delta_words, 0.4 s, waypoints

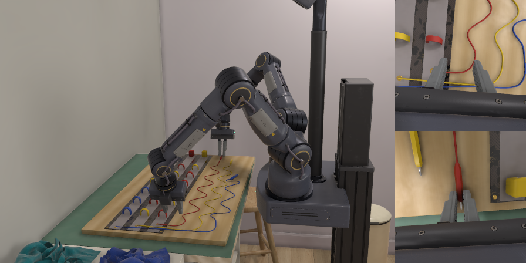R 102 643 2074, -6 97 -25, -97 0 23, 10. L -97 603 1350, 10 88 47, 98 1 -22, 41. Base. Camera 1478, -1 25 97, 100 3 0

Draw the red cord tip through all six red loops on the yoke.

R left 20 up 32 near 38 tipaway 0 close 10 L right 1 down 6 near 1 B500500500
